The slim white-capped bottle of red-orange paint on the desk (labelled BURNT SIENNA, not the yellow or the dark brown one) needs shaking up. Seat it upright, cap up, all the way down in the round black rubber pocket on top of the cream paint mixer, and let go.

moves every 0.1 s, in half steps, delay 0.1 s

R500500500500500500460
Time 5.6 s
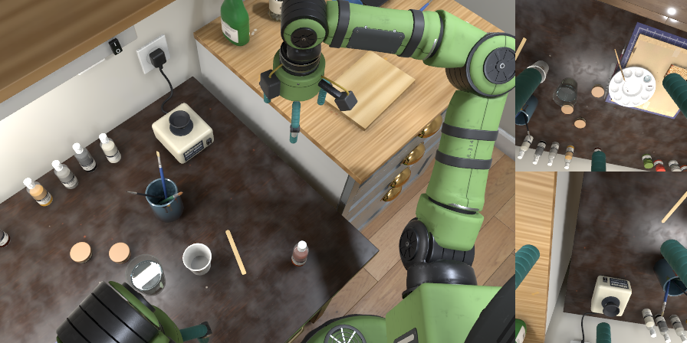C562 R514674374500600500495500400102e582631366 L467655266500600500495500400102e518630229

R502510493496500501460
R507526480488500501460
R512544466478500501469
R516558455468500501500
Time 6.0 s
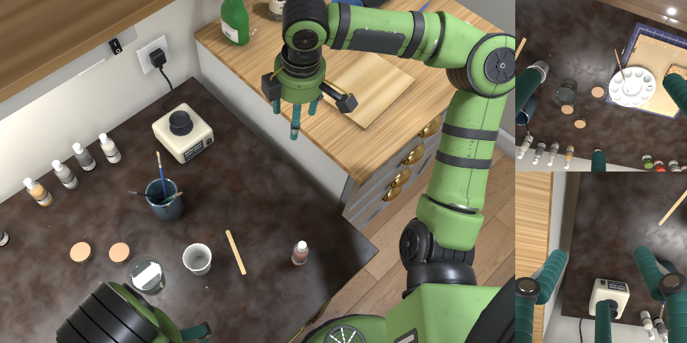C562 R515677372500600495495495400058e584633368 L467655266500600500495500400102e518630229

R519568446461500502500
R520576440457500502500e532562539
R520580433454500502500e530566537
R519580431452500503500e530566533
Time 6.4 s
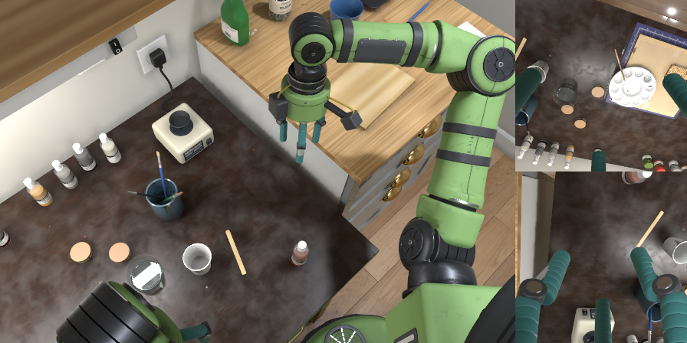C562 R518689363498596473495473404058e588643374 L467655266500600500495500400102e518630229

R517580430452500503500e527564530
R517580430452500503500e525558524
R517576432452500503500e522550519
R515570436455500504500e515542514
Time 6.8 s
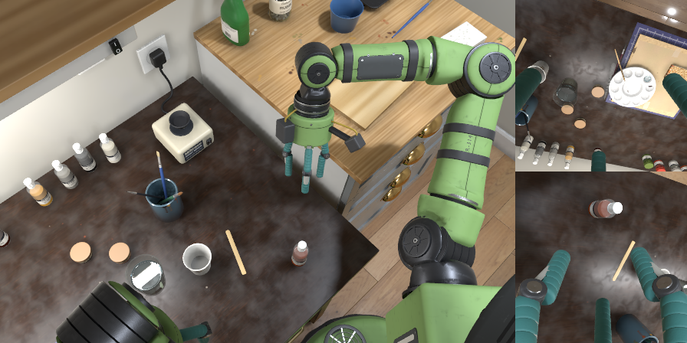C562 R521702352497586449495449414058e593652378 L467656266500600500495500400102e518630229

R511564442461500502500
R509558446468500501500
R507552452476500501500
R504544459
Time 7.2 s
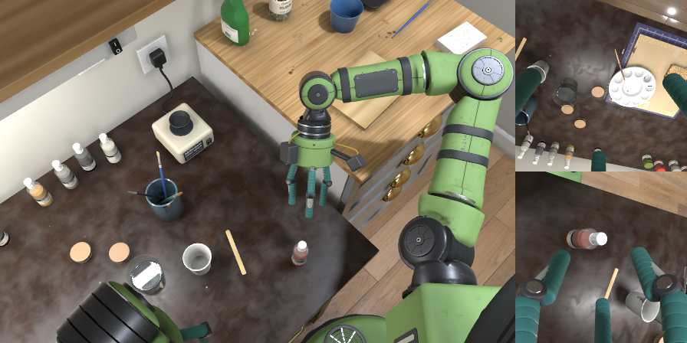C562 R523712343496574433496433426058e594657380 L467655266500600500495500400102e518630229

R504532472491500502500
R502518483
hold
hold
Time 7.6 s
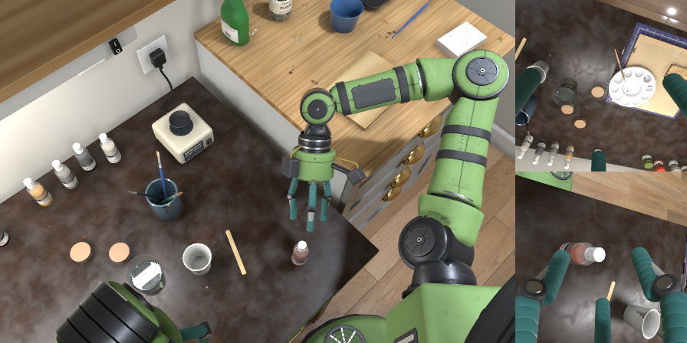C562 R523716339496572430496430428058e593658380 L467655266500600500495500400102e518630229

hold
R494514492
R488530481499500498490
R485546466
R486554458497500500485
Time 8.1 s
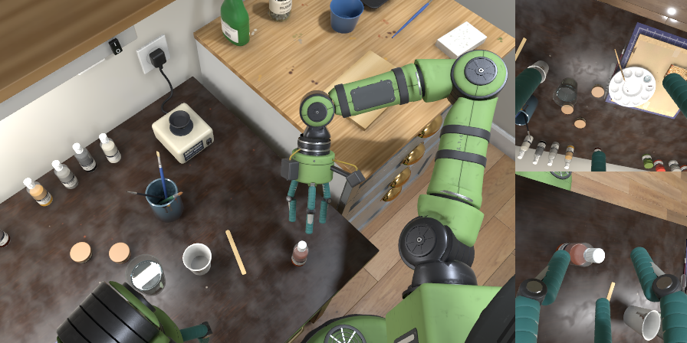C562 R522718337496572430496430429053e591660382 L467655266500600500495500400102e518630229

R489552456
R493546460
R496536468500500500497
R496526475500500500460
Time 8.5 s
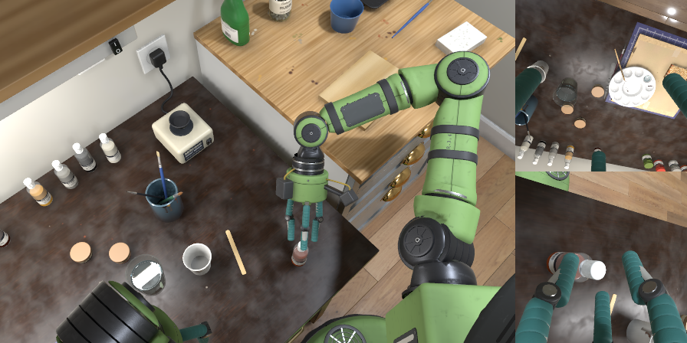C562 R520726331496571429496429429040e587663384 L467655266500600500495500400102e518630229

R498514484500500500460
R498502491
hold
hold
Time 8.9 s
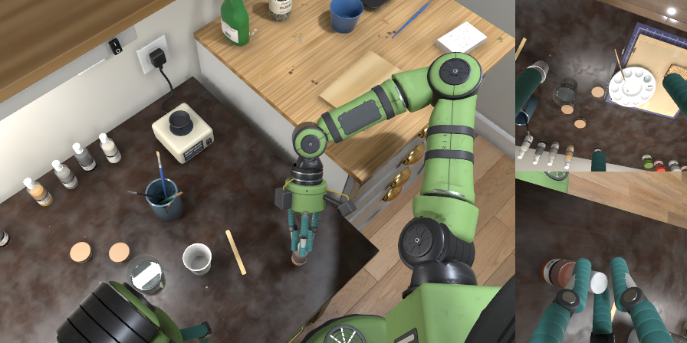C562 R520728328496571430496429429020e586664384 L467655266500600500495500400102e518630229

hold
hold
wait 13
R500496500
R500480500
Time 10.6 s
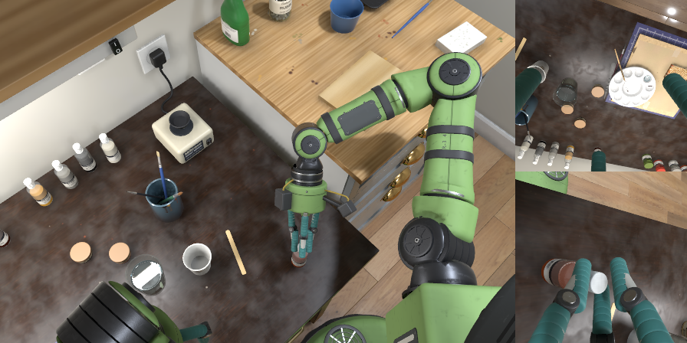C562 R520728328496571429496429429020e586664384 L467655266500600500495500400102e518630229

R498456501500502500500
R496426505500506500500
R491404512500510500500
R476388528500522500500
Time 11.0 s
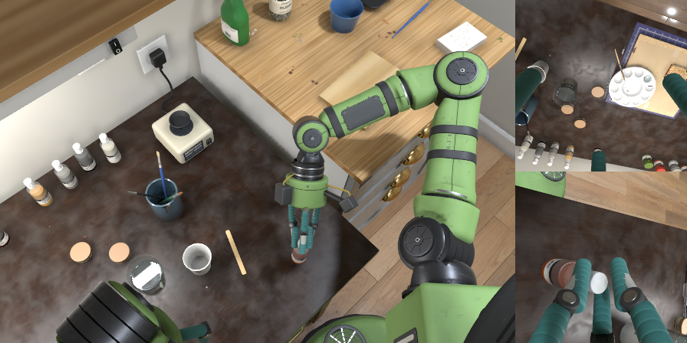C562 R519719329495571430494430429020e589662383 L467655266500600500495500400102e518630229

R459386546500532500500
R440396567500544500500e520494493
R428414584498548501500e507504500
R419436595498552501500e490524510
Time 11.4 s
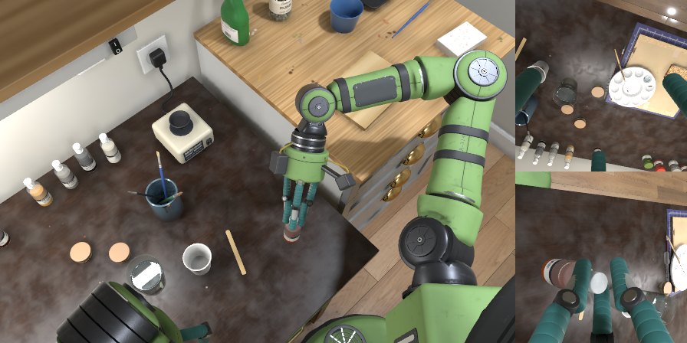C562 R512702338481571433480430432020e592660381 L467655266500600500495500400102e518630229

R412454603498552501500e478524514
R407468607500552500500
R404476609500552500500
R405486611500552500500
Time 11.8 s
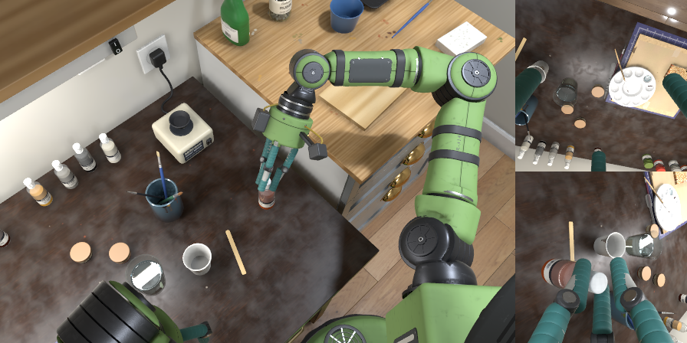C562 R497696354463571440462430440020e588663383 L467655266500600500495500400102e518630229

R405490611501554502500
R404496612501554502500
R405498611501554502500e445524513
R409502605500550500500e443522510
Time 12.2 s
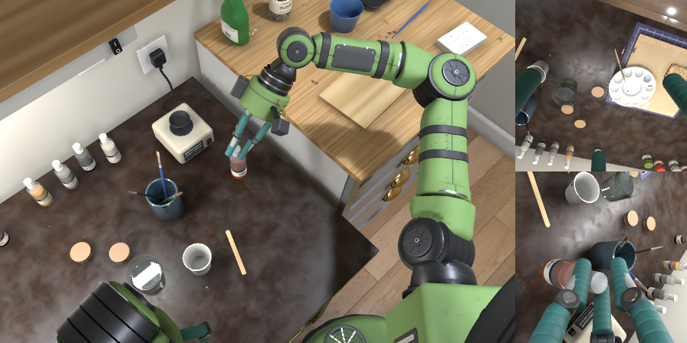C562 R482694372447571453446430454020e580667386 L467655266500600500495500400102e518630229

R414504599501546502500e443518507
R421506591501544502500e444508505
R427506587501540502500e449490498
R431506581501538502500
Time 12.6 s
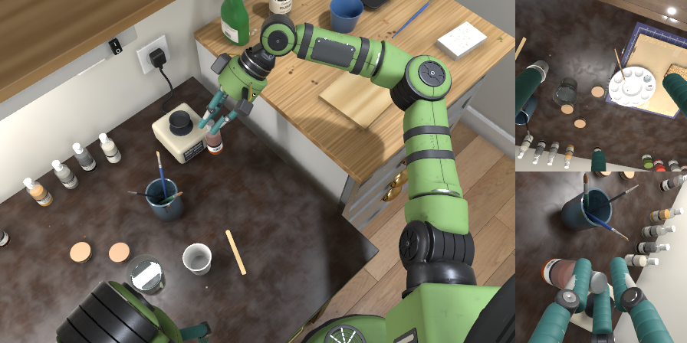C562 R469695387438571467437429468020e571668387 L467655266500600500495500400102e518630229

R429508583501538502500
R425508586503536500500
R423510585503532500500
R427510579503524500500
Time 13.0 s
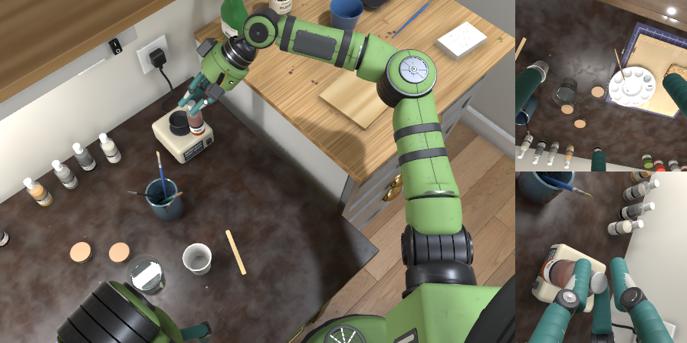C562 R458696400432571480431430482020e561661384 L467655266500600500495500400102e518630229

R437510567
R449508553501508502500e420510483
R465506536e440516487
hold
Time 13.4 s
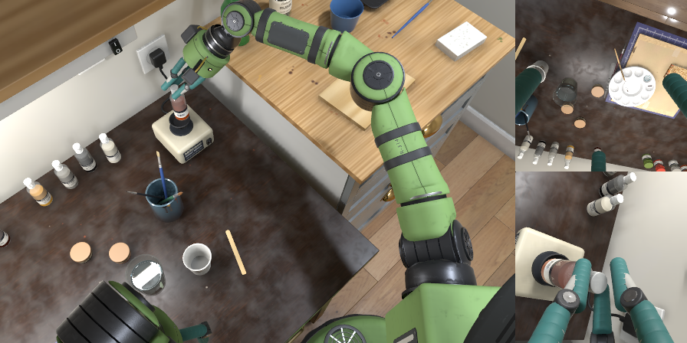C562 R450697410431571485430430486020e548661380 L467656266500600500495500400102e518630229

hold
hold
hold
hold
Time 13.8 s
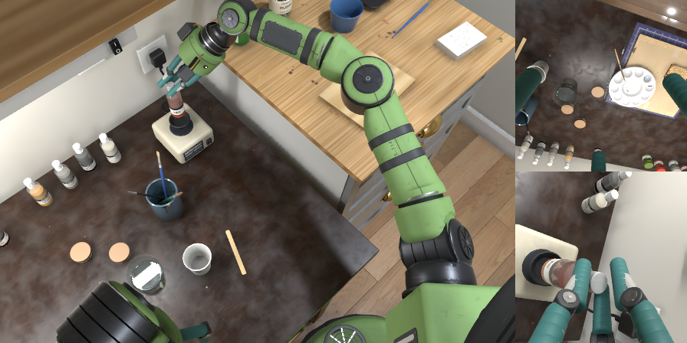C562 R449697411431571485431429486020e546661380 L467655266500600500495500400102e518630229

hold
hold
R500500500
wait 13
R500510500
R500522500501500502500
R500532500
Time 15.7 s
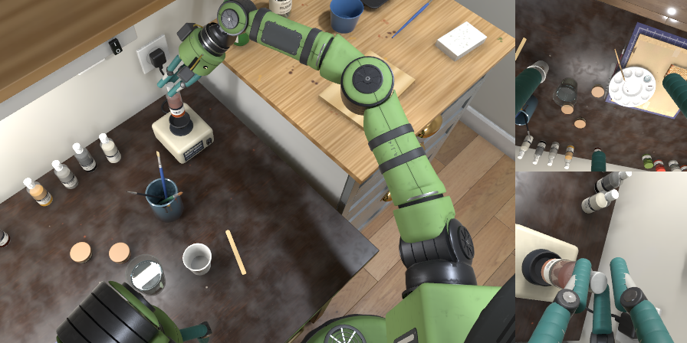C562 R449698411431571485431429486020e546662380 L467655266500600500495500400102e518630229

R500536500500500503500
R501534502500500503500
R500530500
R500524500
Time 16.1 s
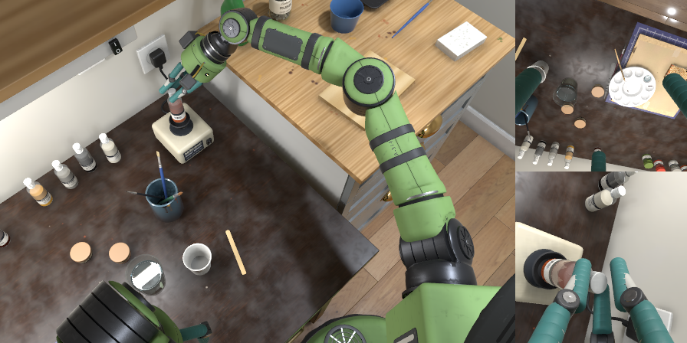C562 R449704411430570485432428486020e548664382 L467655266500600500495500400102e518630229

R500518500
hold
hold
hold
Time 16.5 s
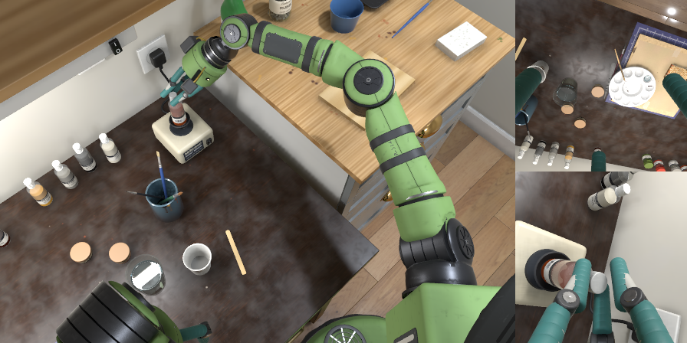C562 R449706411430570485432428486020e548665382 L467655266500600500495500400102e518630229

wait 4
R500500500500500500530
hold
hold
hold
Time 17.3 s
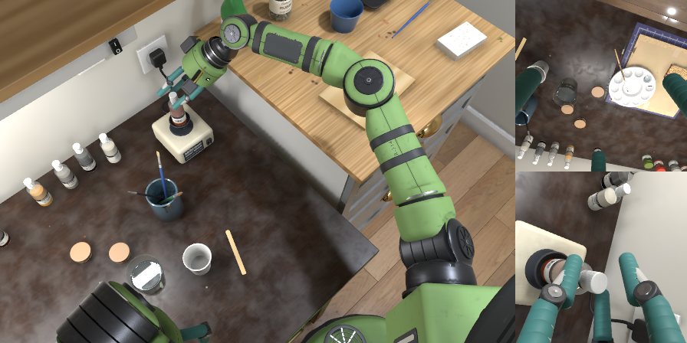C562 R449706411430570485432428486050e548665382 L467655266500600500495500400102e518630229

hold
R511490502
R526476505
R550458510
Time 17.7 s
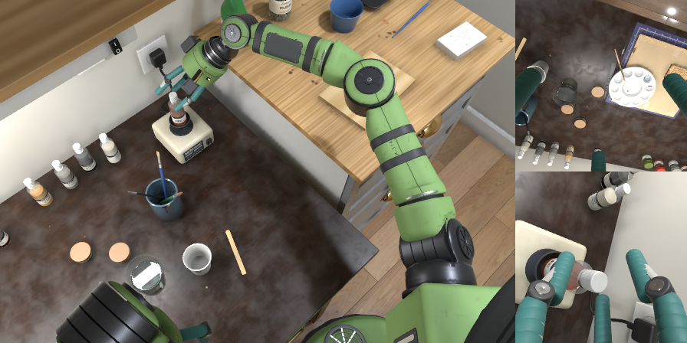C562 R450705411430570485432428486050e549665382 L467656266500600500495500400102e518630229

R574444515
R588440517
R593444518
R588456517
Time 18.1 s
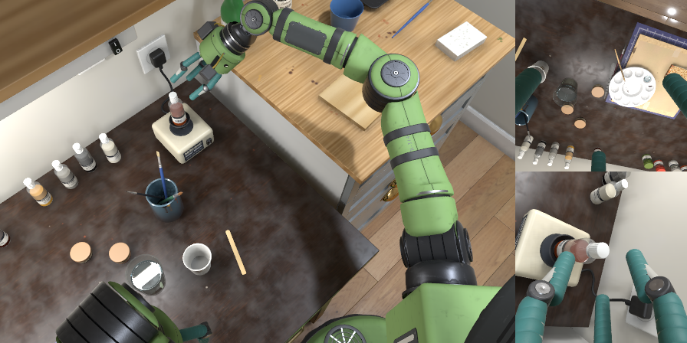C562 R462696414429569486432428486050e561666385 L467655266500600500495500400102e518630229

R579468516
R558480511
hold
hold
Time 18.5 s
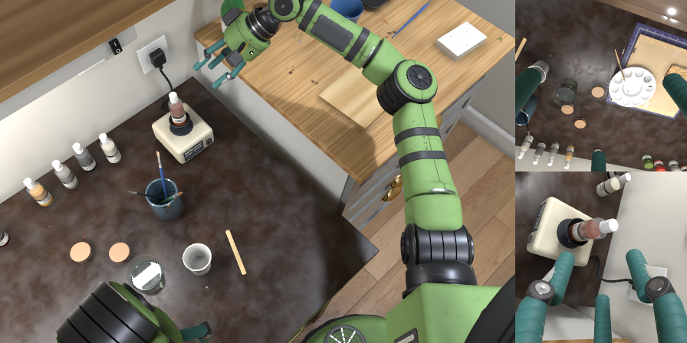C562 R473691416429569486432428486050e568673387 L467655266500600500495500400102e518630229

R504500499
hold
hold
hold
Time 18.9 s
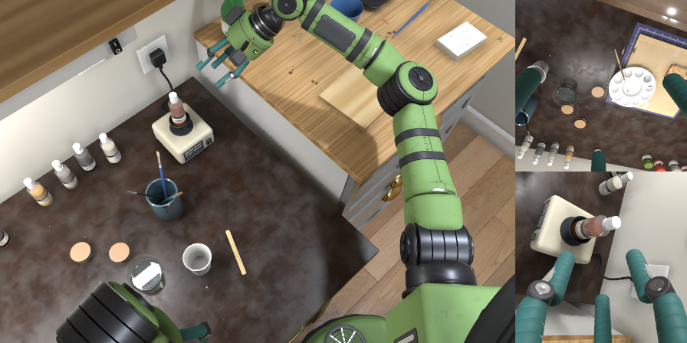C562 R473691416430570485432428486050e568674387 L467655266500600500495500400102e518630229

hold
hold
hold
hold
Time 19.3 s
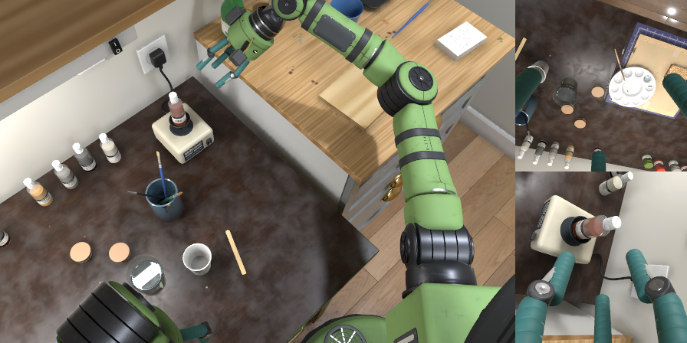C562 R473691416430570485432428486050e568674387 L467655266500600500495500400102e518630229

hold
hold
hold
hold
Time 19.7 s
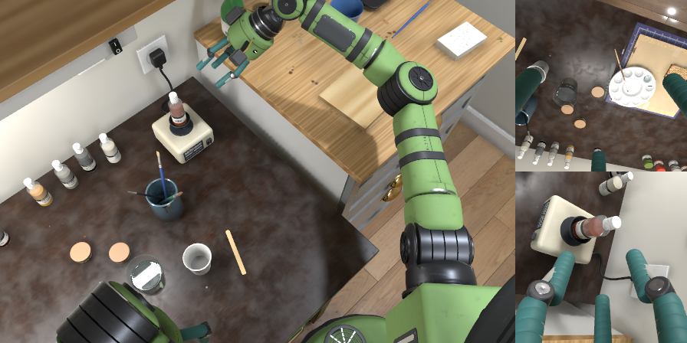C562 R473691416430570485432428486050e568674387 L467655266500600500495500400102e518630229

done
